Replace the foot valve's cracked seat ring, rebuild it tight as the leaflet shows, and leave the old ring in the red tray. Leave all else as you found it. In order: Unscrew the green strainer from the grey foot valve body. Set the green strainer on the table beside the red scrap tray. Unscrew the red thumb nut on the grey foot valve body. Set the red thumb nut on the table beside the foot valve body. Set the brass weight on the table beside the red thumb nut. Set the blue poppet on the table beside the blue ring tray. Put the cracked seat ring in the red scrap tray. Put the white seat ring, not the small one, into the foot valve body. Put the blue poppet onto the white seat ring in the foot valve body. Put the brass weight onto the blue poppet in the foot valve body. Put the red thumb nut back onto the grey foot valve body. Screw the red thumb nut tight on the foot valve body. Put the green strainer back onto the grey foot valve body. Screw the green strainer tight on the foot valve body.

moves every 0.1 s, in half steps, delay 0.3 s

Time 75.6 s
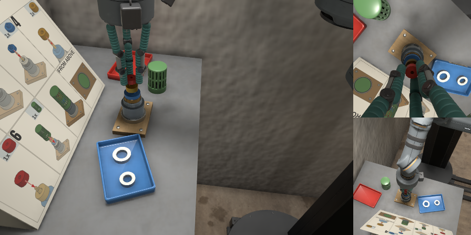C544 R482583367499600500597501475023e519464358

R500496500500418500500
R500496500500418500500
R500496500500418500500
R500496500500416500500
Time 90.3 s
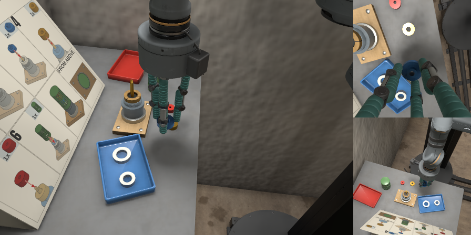C544 R502599345501600500593499537035e514470345

R500528500
R502518500
R500510500
hold
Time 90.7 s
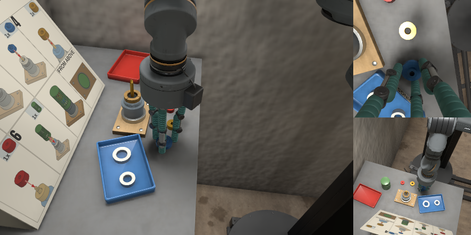C544 R502612345500600500593500537035e507480345

hold
R500502500500500500508
R500502500500500500513
R500500500
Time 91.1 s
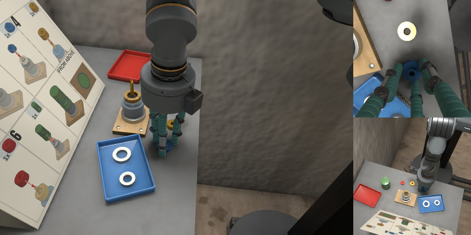C544 R502613345500600500593500537035e507481345

hold
hold
R500498500
R500484500
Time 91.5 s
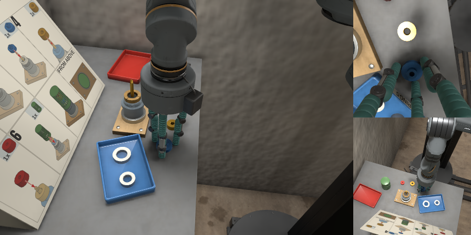C544 R502613345500600500593500537048e507481345

R500466500
R500438500
R500414500500500500506
R500400500
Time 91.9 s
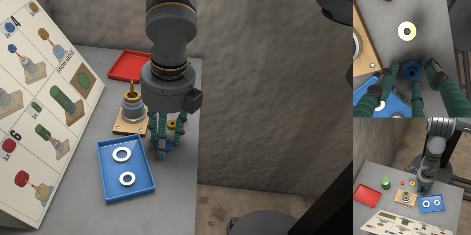C544 R502611345500600500593500537048e509477345

R498398501
R489404510
R478414523
R458440545
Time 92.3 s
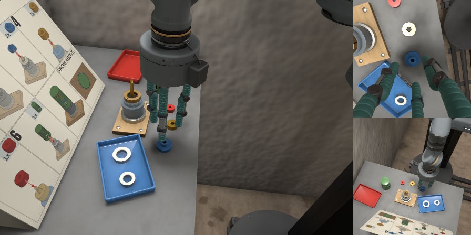C544 R502592345499600500593501537048e523460346

R441468563
R430488571
R433500568
R447510555
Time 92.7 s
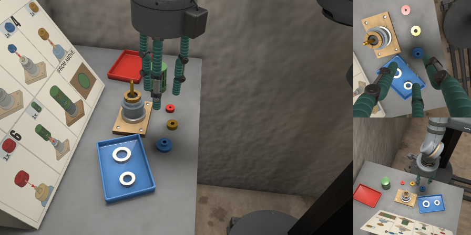C544 R496576352499600500593501537054e530456351

R463518540
R481528520
R492540506
R498550500
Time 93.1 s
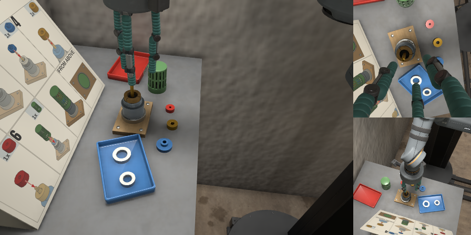C544 R484576365500600499593500537054e523462359

R500556498
R500552500
R500544500
R500530500
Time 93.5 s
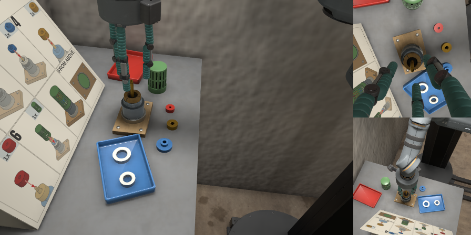C544 R482586367500600500593500537054e518468360

R500520500
R500508500
R500502500
hold
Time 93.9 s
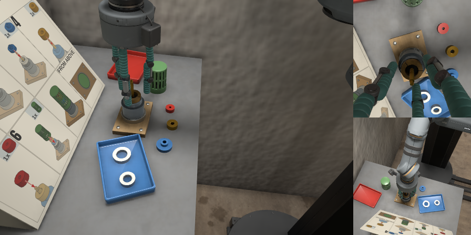C544 R482594367500600500593500537054e514472361

R500500500500500500474
hold
hold
hold
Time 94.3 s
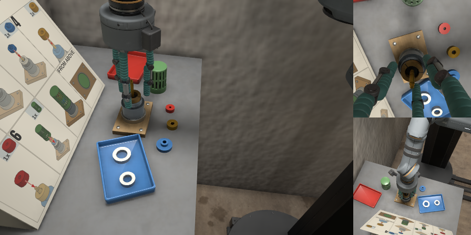C544 R482595367500600500593500537054e514473361

hold
hold
hold
hold
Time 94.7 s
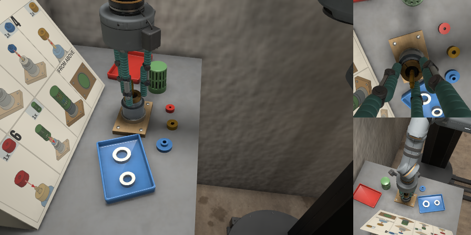C544 R482595367500600500593500537039e514473361

R500484500
R500462500500502500500
R502434500500514500500
R501416502500530498500
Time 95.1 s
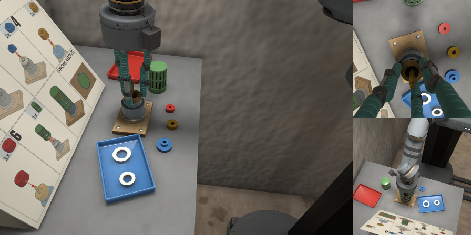C544 R482594367500600500593500537038e515472360

R499422510500544498500
R494440525500554498500
R488468557498558500500
R482488588498560500500
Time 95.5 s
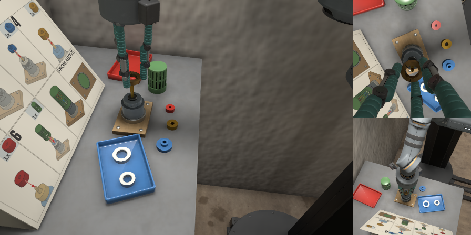C544 R482578368499600500598500518038e522463359

R479500606500560500500
R478502610502558500500
R478502610502558500500
R479506608502556500500
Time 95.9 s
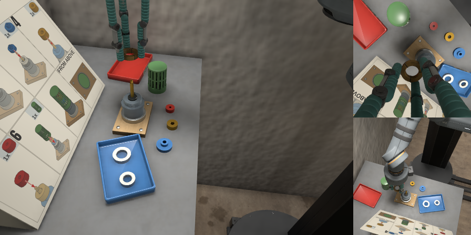C544 R479574385500600499596499474038e523465368

R479526606501544502500
R480548594501530502500
R485576566501514502500
R490594539
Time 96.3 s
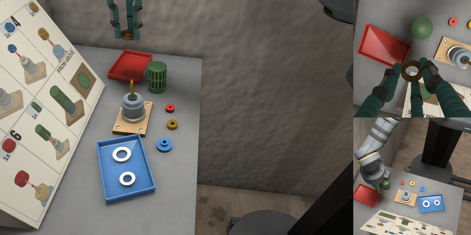C544 R475576408501600499579499438038e519476381

R494596517
R497584505
R496560499
R497538497
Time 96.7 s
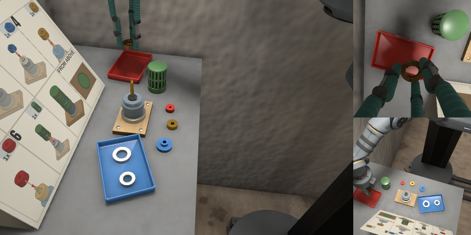C544 R474594418501600499574499433038e516492389

R499518498
R500506498500500500500
hold
hold
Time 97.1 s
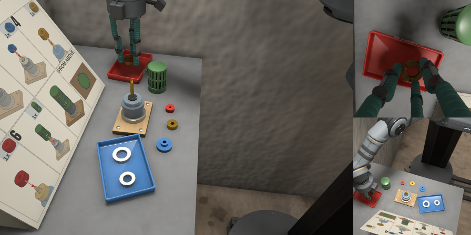C544 R473604418500600500574500433038e514498390

R492510500
R484522498
R488534499
R496536501
R500528500
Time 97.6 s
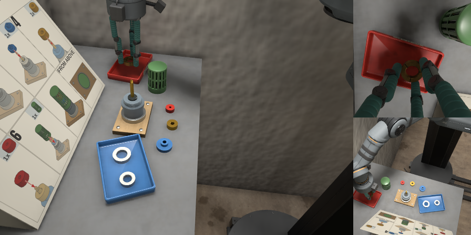C544 R472605418500600500574500433038e513502390

R500518500
R500510500
hold
hold
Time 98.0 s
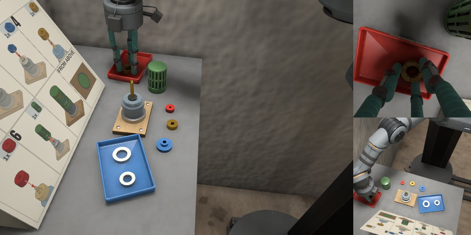C544 R471611418500600500574500433038e512507390

R500502500500500500506
R500500500500500500512
hold
hold
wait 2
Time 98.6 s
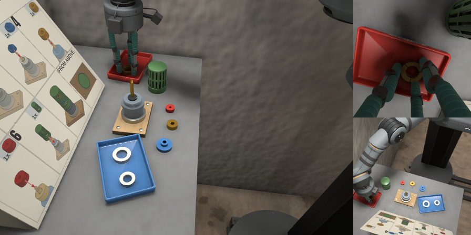C544 R471612418500600500574500433038e512507390

hold
R500498500
R500484500
R500466500
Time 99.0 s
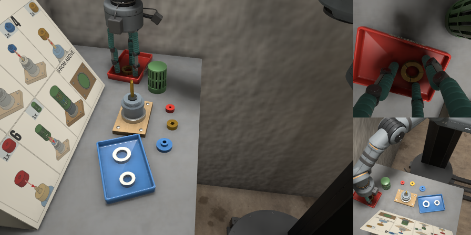C544 R471612418500600500574500433051e512507390

R500438500
R500414500
R499398498500502500500
R501396490500506500500
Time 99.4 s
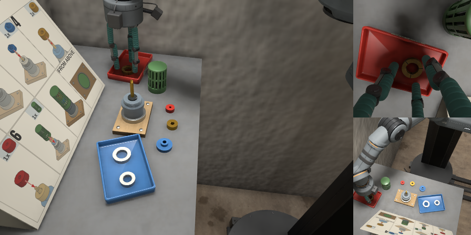C544 R471605418500600500574500433051e513501390

R504404468500508498500
R506420444499510498500
R508446420499510498500
R510472404499512498500
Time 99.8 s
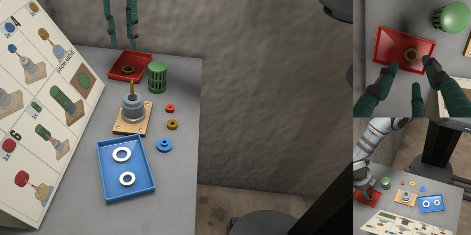C544 R472583416499600501572501430051e517485386

R511490393500512498500
R512498394500510500500
R513500392498510500500
R514498394499510498500
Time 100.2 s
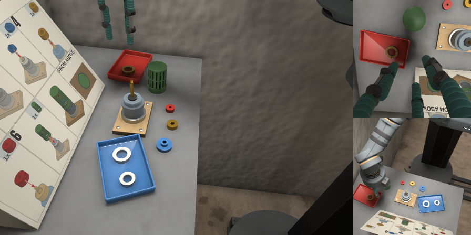C544 R473575396500600501566501425051e518472373

R512500394499510498500
R511500393498512500500
R512502394500512500500
R512508394500510500500
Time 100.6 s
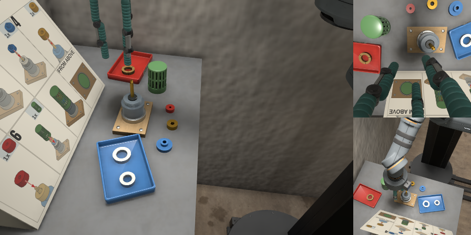C544 R475575373500600500560500420051e518465359

R511522400498510500500
R511540408498510500500
R509564422499512498500
R507580440500512500500
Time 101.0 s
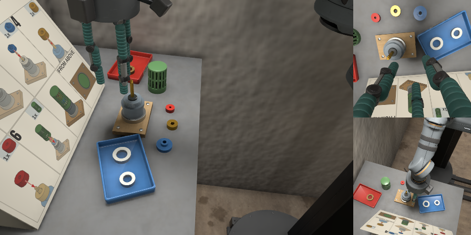C544 R477577350499600500553501415051e518462345

R505580464500510500500
R504572483498510500500
R501552496498508501500
R500532500500504502500
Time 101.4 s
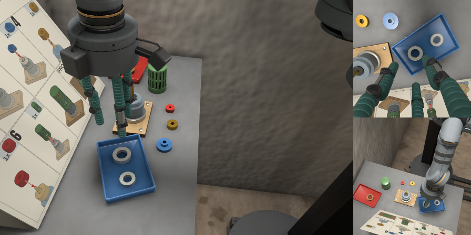C544 R478593337500600501545500411051e509469335

R500514500
hold
R500500500
hold
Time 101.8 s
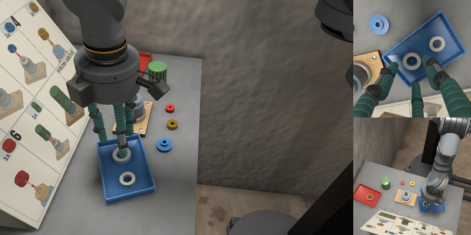C544 R478601336500600500542500409051e505475335

R502502500
R504516501
R504530501
R501540502
R501542502
R502532500
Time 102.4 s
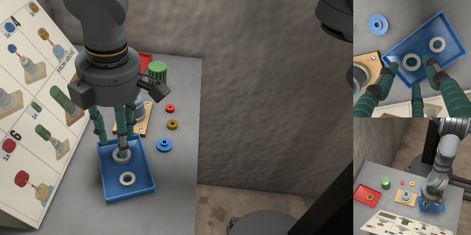C544 R479604336500600500542500409051e503478335

R500520500
R498510500
hold
hold
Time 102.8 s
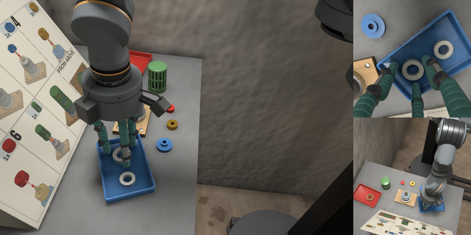C544 R479611336500600500542500409051e500483335

R500498500500500500478
hold
hold
hold
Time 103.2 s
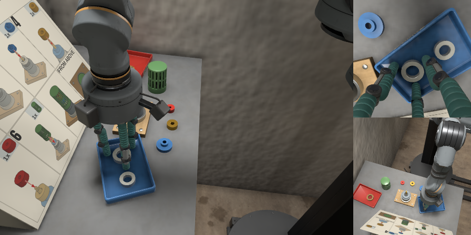C544 R479612336500600500542500409050e500484335

hold
hold
hold
hold
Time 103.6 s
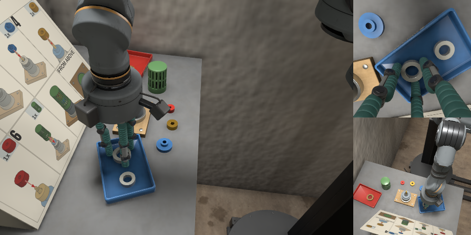C544 R479612336500600500542500409039e500483335

R500486500
R500466500
R500438500
R500414500
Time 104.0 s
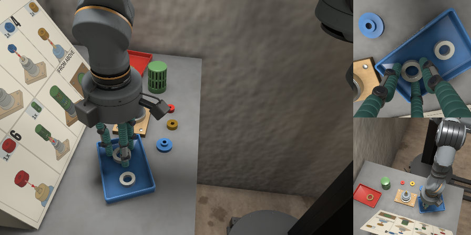C544 R479612336500600500542500409038e500482335

R502402500
R501400502
R501406513
R503420530
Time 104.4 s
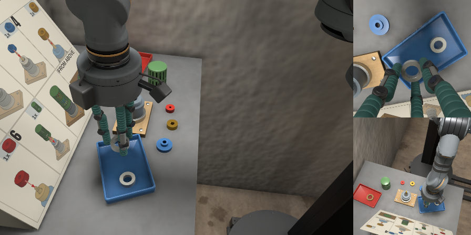C544 R479597336499600500542501409038e509469335

R503446561
R505472586
R506490598
R507498597
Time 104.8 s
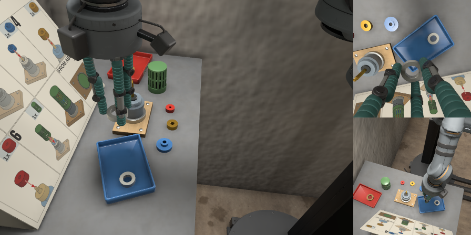C544 R479578341499600500542501409038e519460340

R507506580
R504512559
R500518533
R501522513
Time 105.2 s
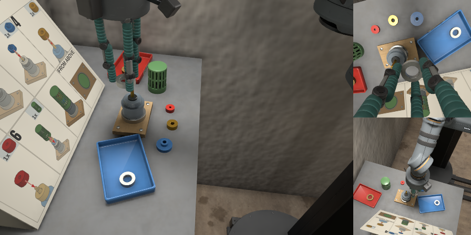C544 R482576361500600500542500409038e521460353

R501516502
hold
R500500500
hold
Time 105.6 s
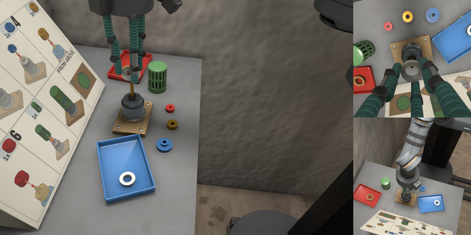C544 R482580367500600500542500409038e520463356

R500502500
R500516500
R500532500
R498544500
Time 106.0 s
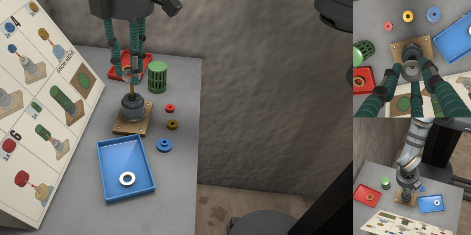C544 R482580367500600500542500409038e519463356

R500550500
R500544500
R500536500
R500526500
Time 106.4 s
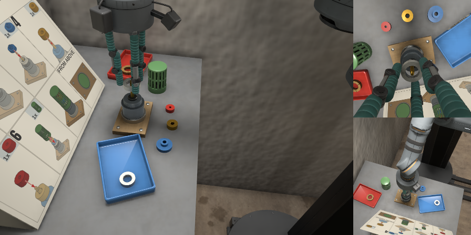C544 R482589367500600500542500409038e515468357

R500520500
R500510500
hold
hold
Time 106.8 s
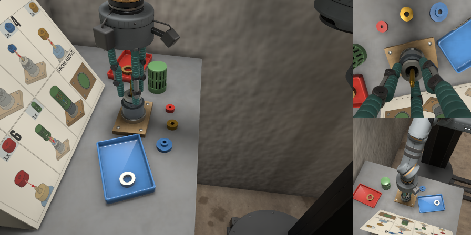C544 R482595367500600500542500409038e512472358

R500502500500500500507
R500500500500500500512
hold
hold
hold
